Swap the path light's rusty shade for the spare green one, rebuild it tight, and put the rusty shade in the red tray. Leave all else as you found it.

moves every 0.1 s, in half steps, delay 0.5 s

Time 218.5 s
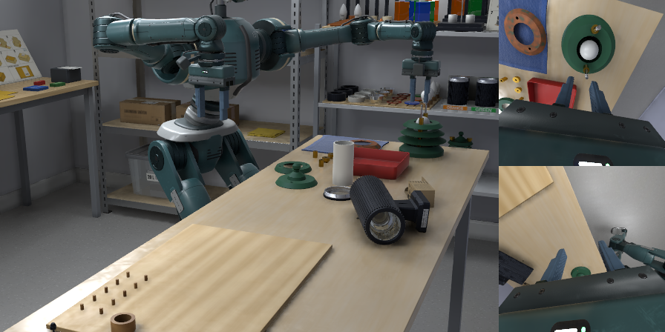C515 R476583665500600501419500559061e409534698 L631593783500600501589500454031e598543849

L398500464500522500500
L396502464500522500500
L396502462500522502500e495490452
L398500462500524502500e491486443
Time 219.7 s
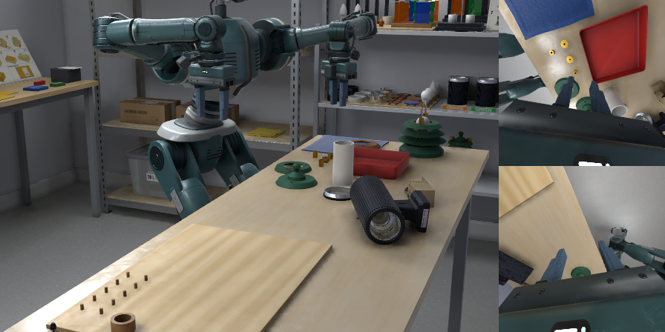C515 R476583665500600500419499559061e409534698 L563593758501600501554500416031e594537824

L453592481498528502500e480546457
L473602488498526500500e486550469
L488604495498520500500e491550481
L496600500500514502500
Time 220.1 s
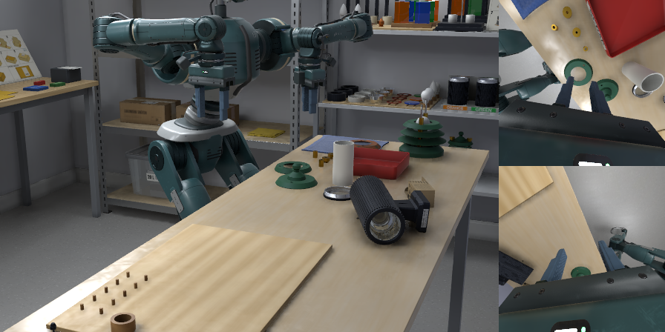C515 R476583665500600501419499559061e409534698 L540602749501600501532501405031e587540807

L500562500500508502500
hold
L500500500
hold
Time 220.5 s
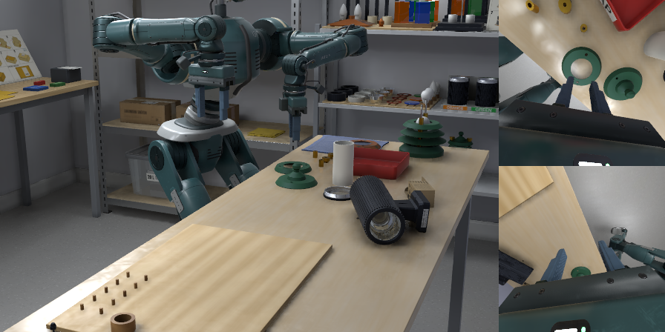C515 R476583665500600500419499559061e409534698 L534622747501600501516500401031e583551799

L500502500
L500520500
L500538498
L500538498
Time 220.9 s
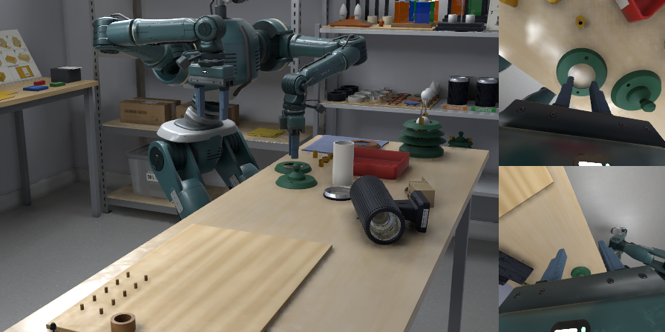C515 R476583665500600500419500559061e409534698 L534630747500600501512501401031e583555799

L500528500
L500516500
hold
L500500500
hold
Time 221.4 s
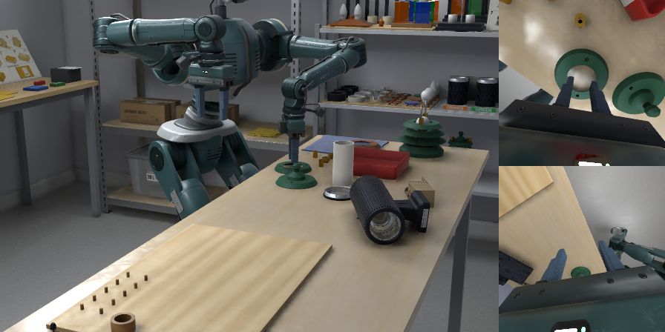C515 R476583665500600501419499559061e409534698 L534635747500600501512501401031e582559798

hold
hold
L500500500500500500513
L500502500
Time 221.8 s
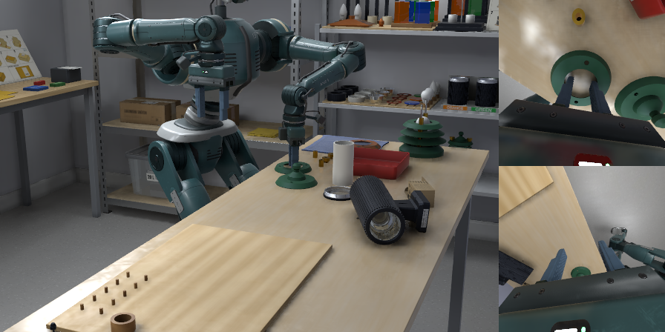C515 R476583665500600501419499559061e409534698 L534638747500600501512501401031e582560798

L500500500
L500496500
L500480500
L500458500
L500428500500494500500
L500406500500488498500e504442506
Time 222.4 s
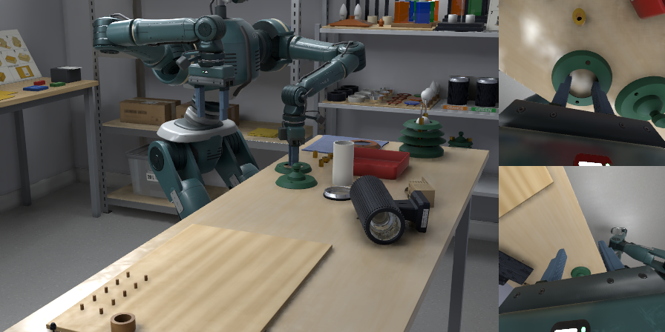C515 R476583665500600501419500559061e409534698 L534638747501600501512501401039e582560798

L502394502500484498500e504438508
L506396504502480500500e505444514
L516396507500478500500e509446523
L529402514500476500500e512450533
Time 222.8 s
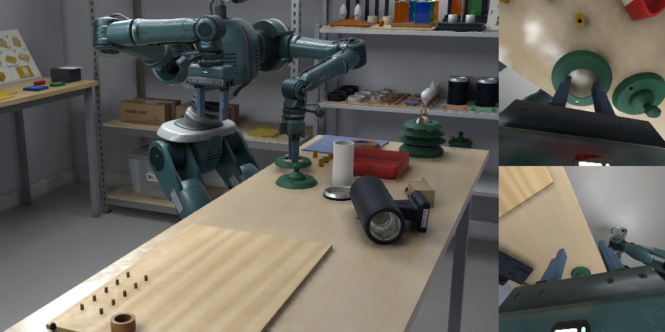C515 R476583665500600501419499559061e409534698 L534629747500600500514500401039e583556799

L551414523502474500500e521456549
L570432530502474500500e528468564
L584454537500474500500e532482574
L594472539500476500500e533494580
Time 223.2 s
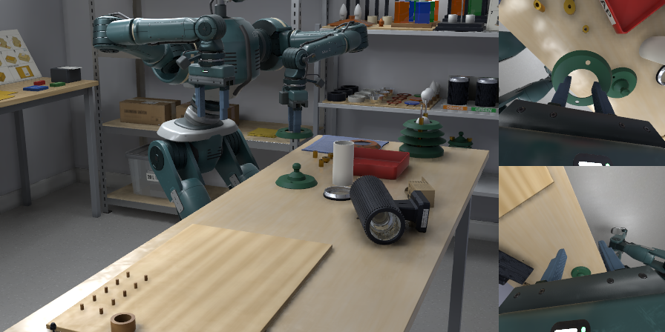C515 R476583665500600501419499559061e409534698 L536605747501600500529500404039e584543802

L596488542500478500500e530506578
L598496542500480500500e525510580
L598500544500480500500e520514575
L598500542500480500500e514510569
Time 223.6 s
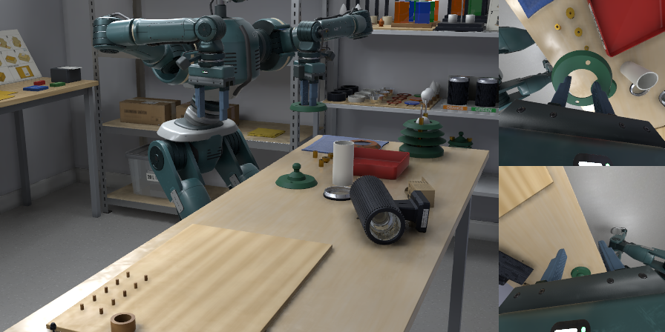C515 R476583665500600501419499559061e409534698 L550590754501600500548500412039e590535816

L598502542502480498500
L598500542500480498500
L600500544500480500500
L600498542500480500500
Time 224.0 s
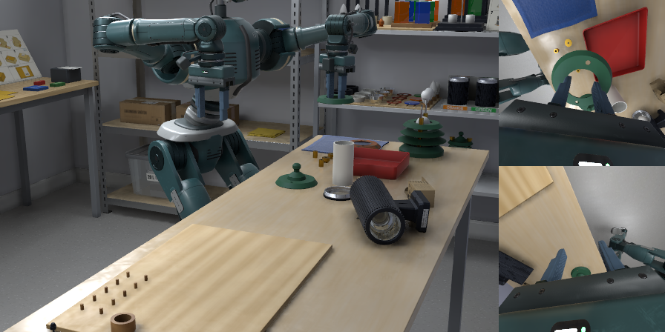C515 R476583665500600501419499559061e409534698 L572588764500600500561500421039e596537834

L600498542500480498500e498502540
L598500542500480498500
L598498542500480498500
L600500544500480500500
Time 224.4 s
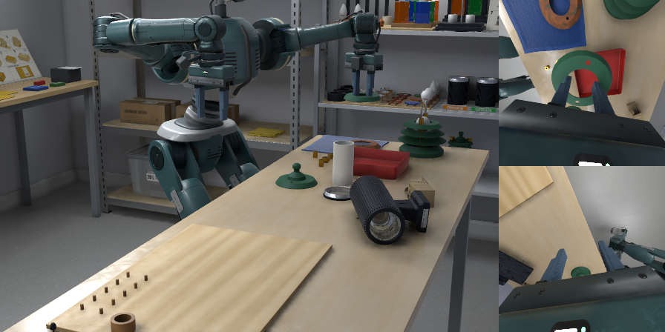C515 R476583665500600501419500559061e409534698 L597588775500600501574501433039e598540847

L600500544500480500500
L598502542500480498500
L590512537500482498500e500500496
L570522530500484500500
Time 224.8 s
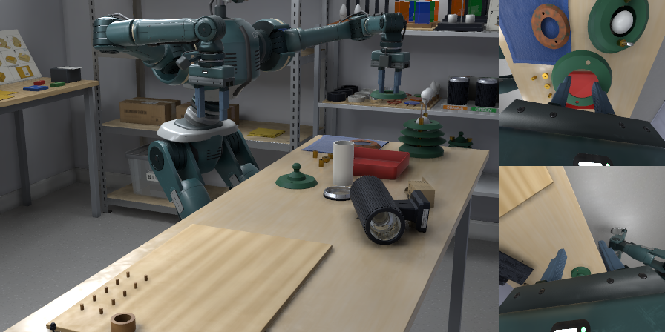C515 R476583665500600501419499559061e409534698 L616588783500600501583500443039e597542855

L541516516500490498500
L512508503500496498500
L500500498
hold
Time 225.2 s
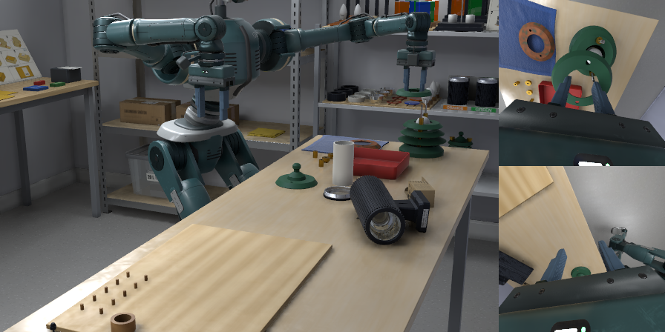C515 R476583665500600500419500559061e409534698 L637590793499600501590501456039e598543855

hold
L500514500
L500528500
L500528500
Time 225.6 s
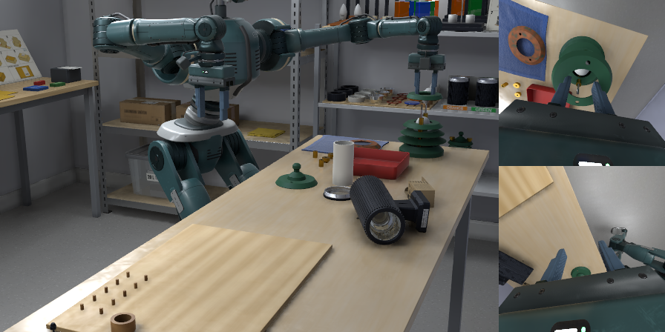C515 R476583665500600501419500559061e409534698 L642592796500600501592501461039e598544855

L500518500
L500514500
L500514500
L500514500
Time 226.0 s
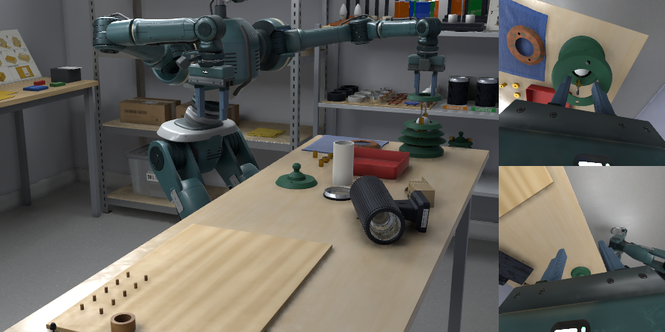C515 R476583665500600501419499559061e409534698 L642595795500600501592500461039e598545855

L498512500
L498506500
hold
hold
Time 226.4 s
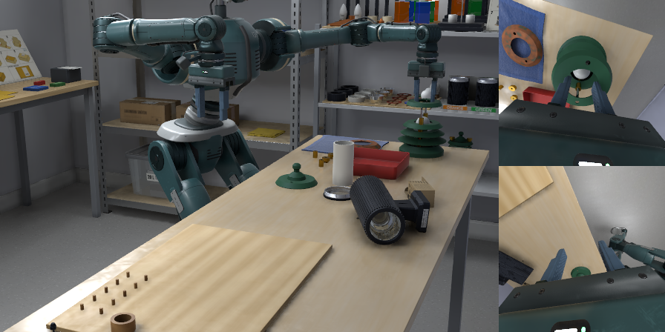C515 R476583665500600501419499559061e409534698 L642599795500600501592500461039e598546855

L500506498500496500500
L498512496500492500500
L498514496
L498514496500500500500
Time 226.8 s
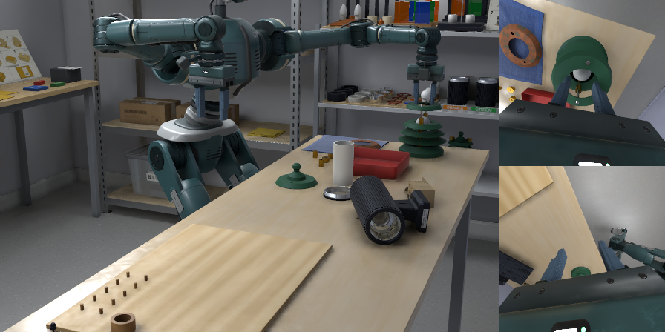C515 R476583665500600501419499559061e409534698 L642600796500600501592500461039e598547855

L500514500500506500500
L502510504500512500500
L504510506500502502500
L504512508500492502500
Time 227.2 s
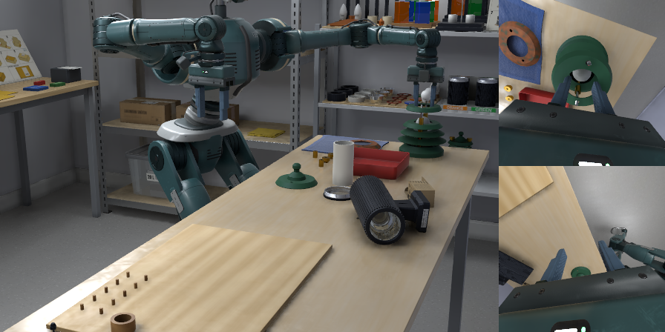C515 R476583665500600500419500559061e409534698 L642602795500600501593500464039e598547855

L504508506500498500500
L504500508500508500500
L502500502500506500500
L500502498502498498500
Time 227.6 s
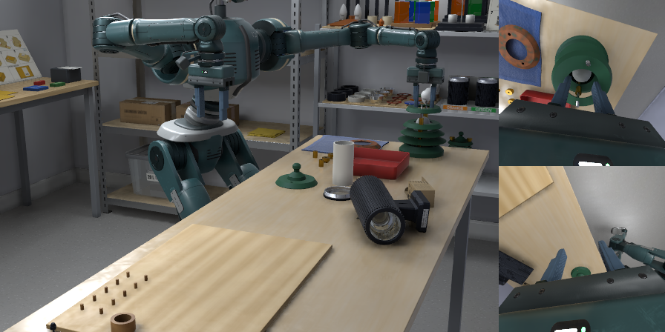C515 R475583665500600501419500559061e409534698 L642603796500600501592500460039e598548855

L498502498502496500500
L498500498500498500500
hold
hold
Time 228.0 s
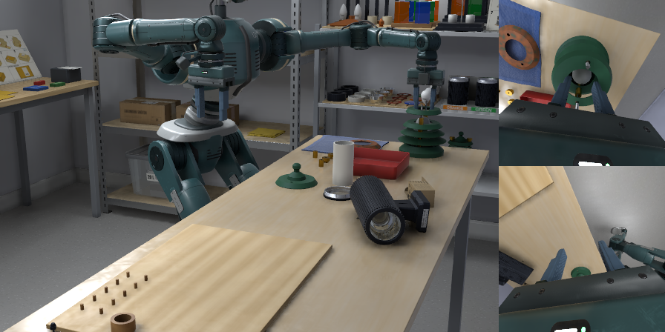C515 R476583665500600501419499559061e409534698 L642604796500600500591501459039e598549856

L502514500
L500526500
L500526500e500504500
L500518500e500500500
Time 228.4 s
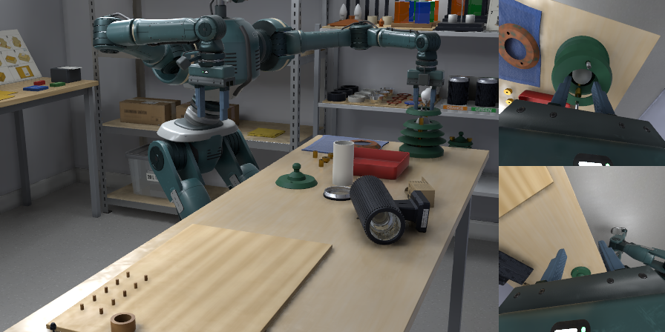C515 R476583665500600501419500559061e409534698 L642604796500600501592500461039e598549855

L500508500
hold
hold
L500502500500500500490
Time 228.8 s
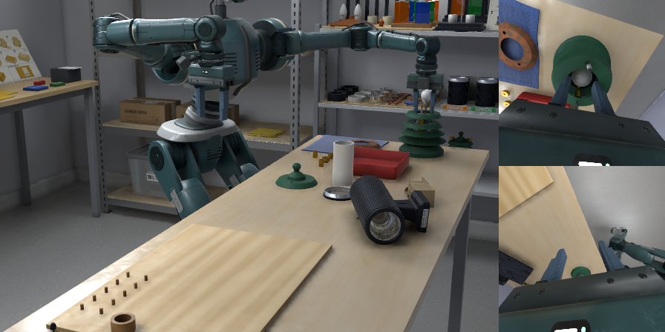C515 R476583665500600500419500559061e409534698 L642609796500600501592500461039e598550855

L500500500500500500490
L500498500
L500492500
L500476500
L498456500
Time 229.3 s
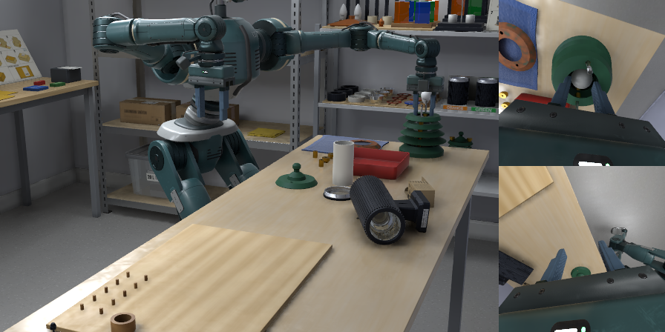C515 R476583665500600501419499559061e409534698 L642609796500600501592500461031e598550855

L490432495
L477422489
L445448477e496474506
L418482463
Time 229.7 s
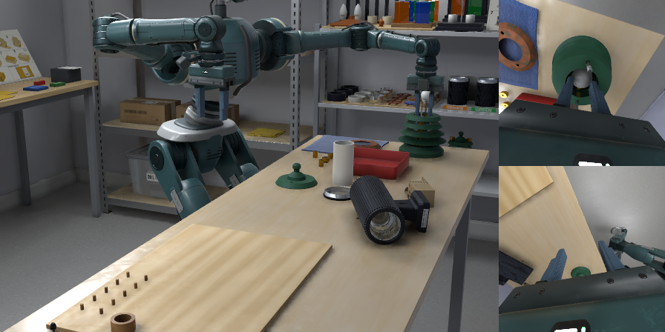C515 R476583665500600501419499559061e409534698 L642607796500600501592500461029e598549855

L406498459
L402502456
L404502458
L404502456
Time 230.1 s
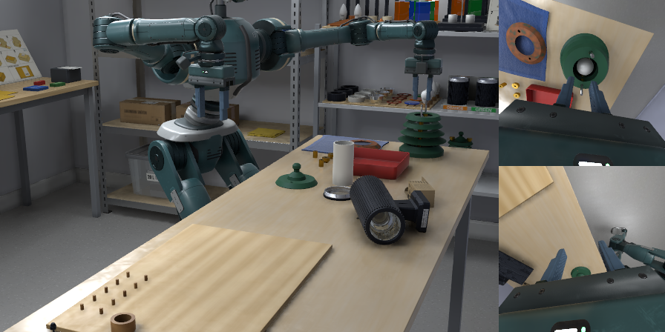C515 R476583665500600501419499559061e409534698 L636593793500600501592500461029e598544856

L404502458500500502500e502490470
L402500456e500486462
L404500456500500502500e499486456
L406502459
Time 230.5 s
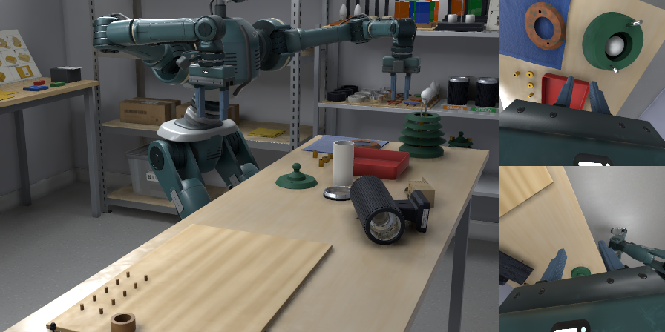C515 R476583665500600501419499559061e409534698 L615593783501600501592499461029e598543855

L408502459
L406504459
L408514459
L412528461e486498429
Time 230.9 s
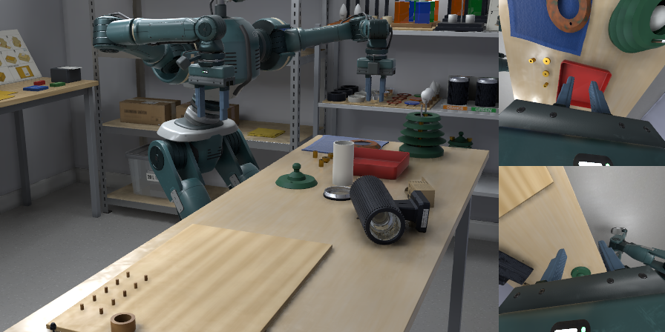C515 R476583665500600501419499559061e409534698 L591593772501600501592500461029e598541847

L420550463e486508433
L434568470500500502500e487522441
L453586479
L471596486
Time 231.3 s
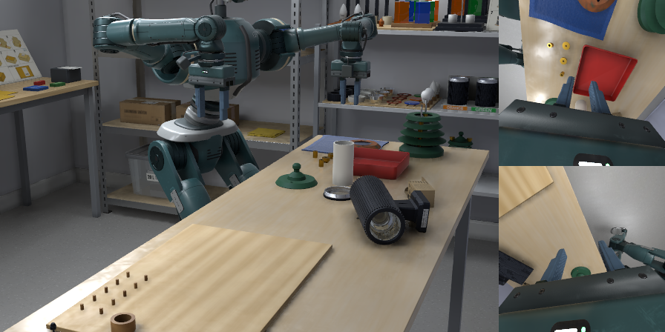C515 R476583665500600500419499559061e409534698 L573594763501600501592500461029e596540833

L484600493
L494594498
L500558498
hold
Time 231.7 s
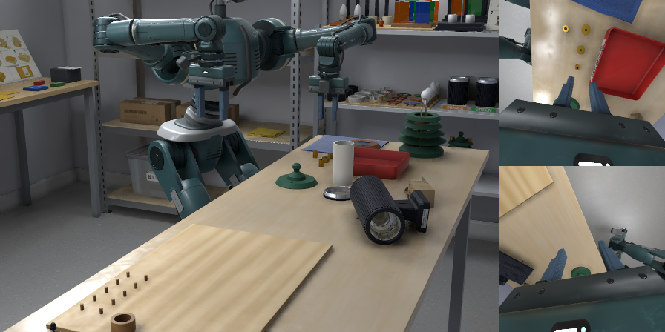C515 R476583665500600501419499559061e409534698 L558609756500600501592500461029e594544820

hold
hold
hold
hold
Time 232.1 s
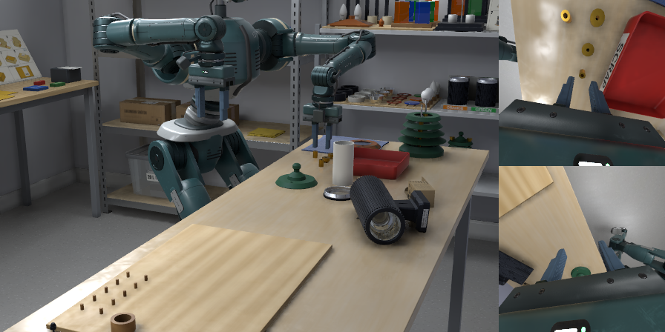C515 R476583665500600501419499559061e409534698 L556628756500600501592501461029e593554817

L500518500
L500536500e496510492
L500536500e498512496
L502526500e500512500
L500524500
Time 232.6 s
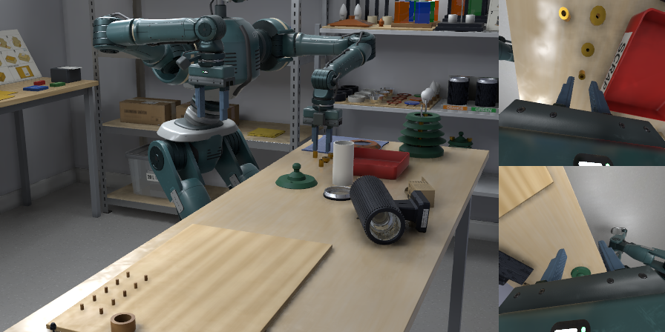C515 R476583665500600501419499559061e409534698 L556628755500600501592500461029e593554817

L500520500
L500512500
hold
hold
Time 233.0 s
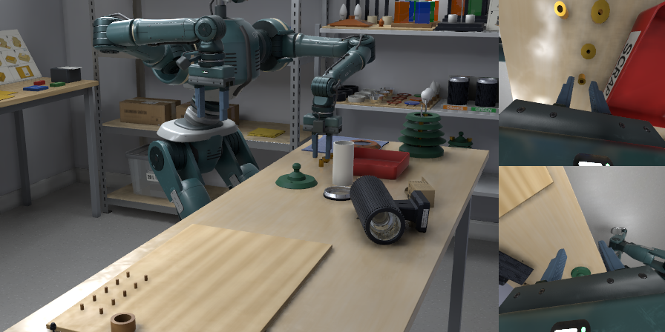C515 R476583665500600501419499559061e409534698 L556635756500600501592500461029e593557816

L500500500500500500471
hold
hold
hold
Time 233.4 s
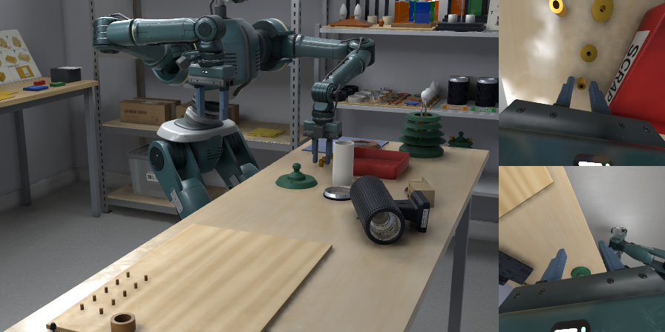C515 R476583665500600501419500559061e409534698 L556638756500600501592500461029e592559816

hold
hold
L500498500
L500482500
L500460500
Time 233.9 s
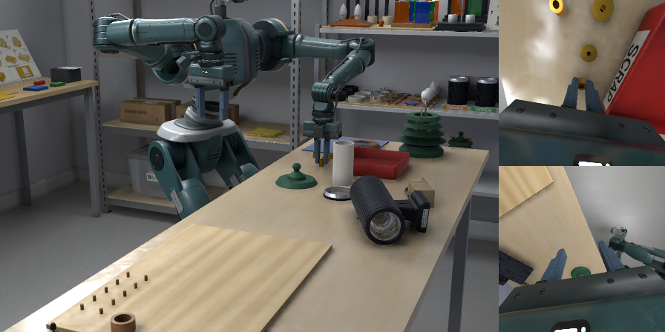C515 R476583665500600501419499559061e409534698 L556638756500600501592500461014e592559816

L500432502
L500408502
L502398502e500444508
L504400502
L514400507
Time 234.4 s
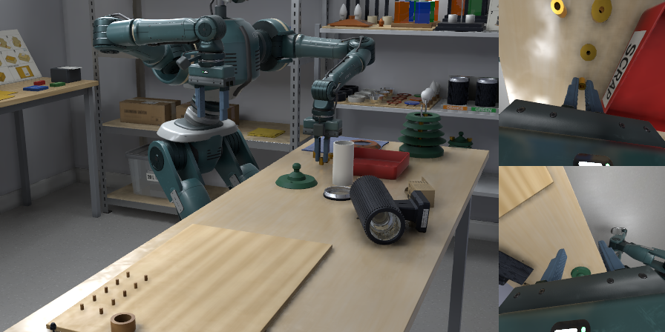C515 R476583665500600501419499559061e409534698 L556631756500600501592500461014e593557816

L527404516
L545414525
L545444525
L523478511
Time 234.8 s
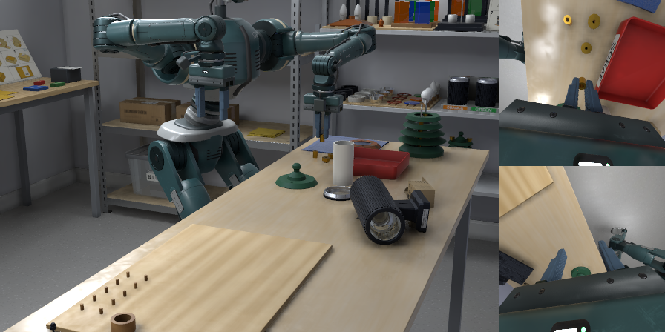C515 R476583665500600501419500559061e409534698 L557611756500600500592500461013e593545819

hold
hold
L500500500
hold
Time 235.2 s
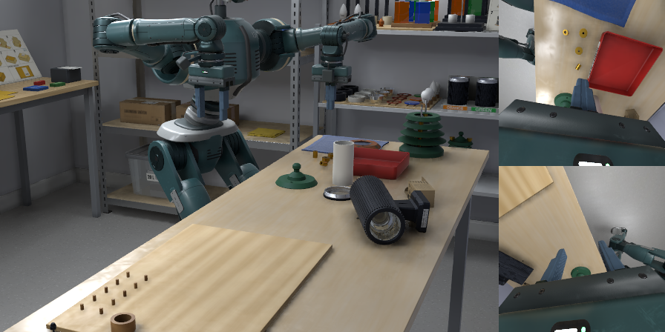C515 R476583665500600501419500559061e409534698 L565594760500600500592501461000e595539828

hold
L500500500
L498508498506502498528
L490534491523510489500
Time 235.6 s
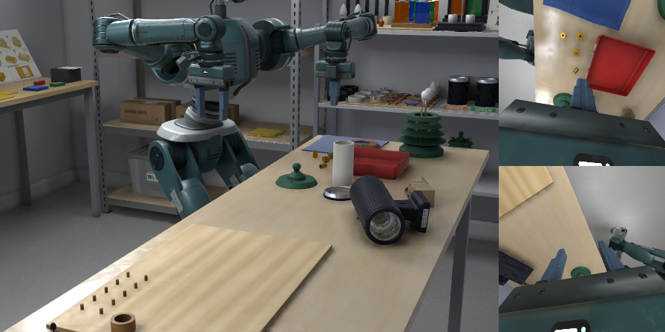C515 R476583665500600501419499559061e409534698 L565593761500600501592501461000e595539828

L483558485539518480500
L481564481546522475500
L483564481546522473500
L483562481544522470500e422506387
L483560481544522468500e402492390
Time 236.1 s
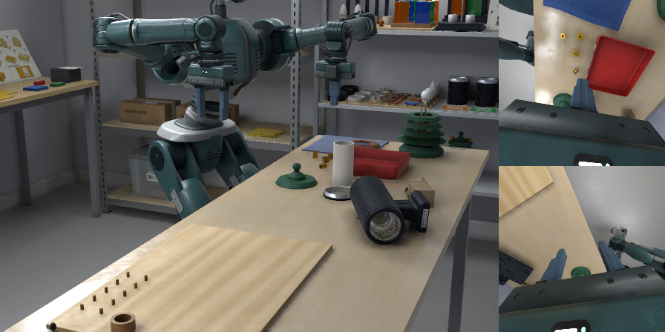C515 R476582665500600500419500559061e409534698 L565594760501600505592501460004e594539823

L485558479540522466500e394512398
L487564481534518470500
L491576487519512483500
L494582494506506494500
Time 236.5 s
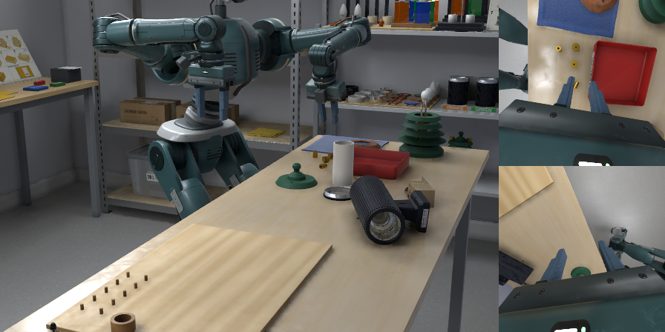C515 R476583665500600500419499559061e409534698 L561609756522590536584501446028e580542797

L498566498
L500544498
L498532498
L498524500
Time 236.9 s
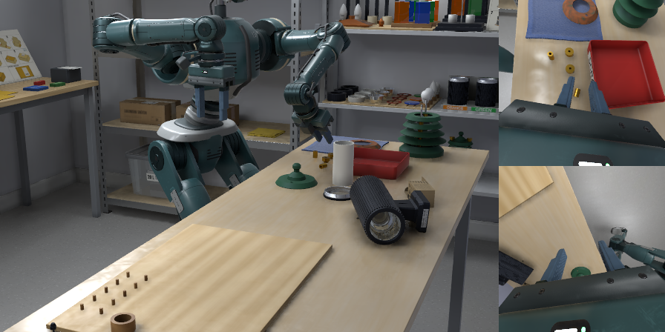C515 R476583665500600500419499559061e409534698 L558622752548569555575500434028e561551780

L500514500
hold
hold
L500502500500500500472
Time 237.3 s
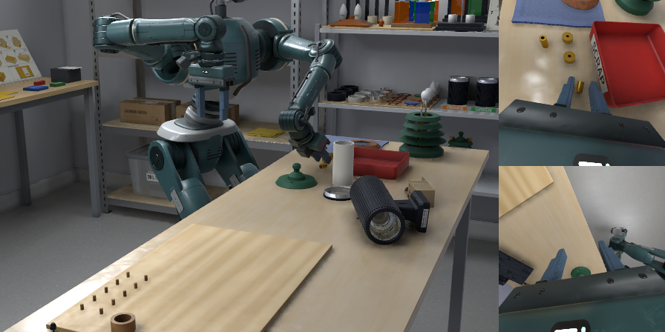C515 R476583665500600500419500559061e409534698 L558636752549567555574501433028e558559778

hold
hold
hold
hold
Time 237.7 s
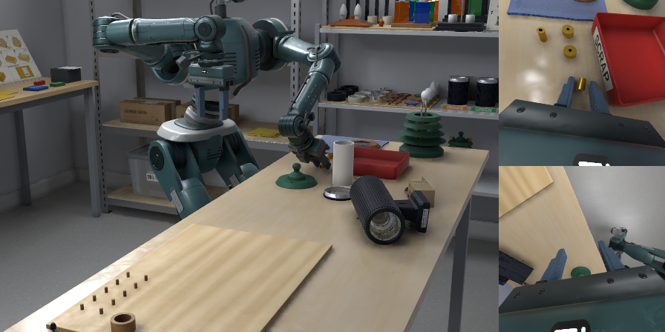C515 R476583665500600500419500559061e409534698 L557638752549567555574500433028e558561778

L500486502
L500464502
L494458500492498508500
L482470497483496517500
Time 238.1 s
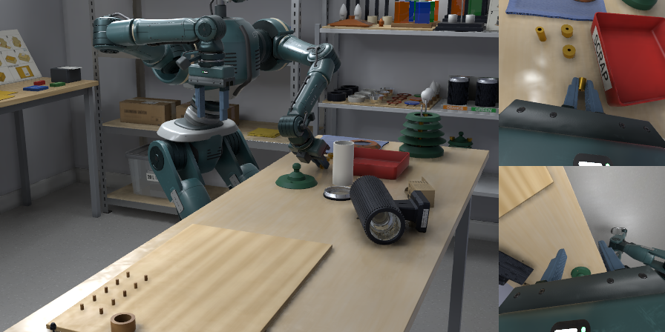C515 R476583665500600501419500559061e409534698 L558638751550567555574500433013e557561778

L474484496475494525500
L466492494466492530500
L464492492462490532500
L465492490460490532500
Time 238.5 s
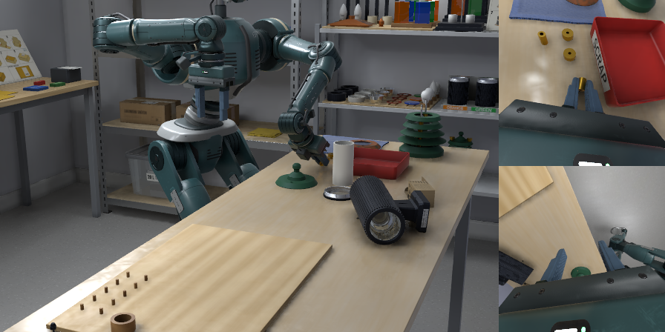C515 R476583665500600501419499559061e409534698 L557633752549568554574500433013e561556779

L463494490458490532500e555488555
L465496490460492532500e551494557
L465500490460492532500
L465504488458490532500
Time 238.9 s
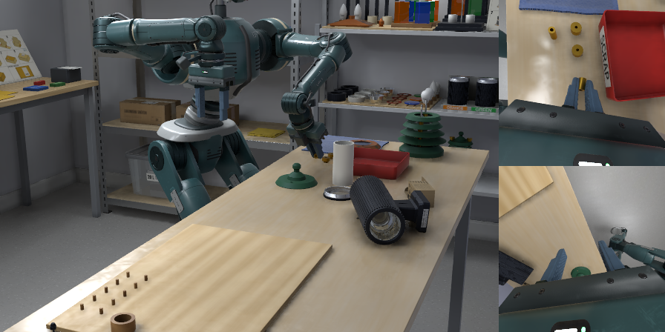C515 R476583665500600501419499559061e409534698 L551630750532587538577500437013e572551788

L465508488456490530500
L467510488456492528500
L467510488456492528500
L469510488456492528500
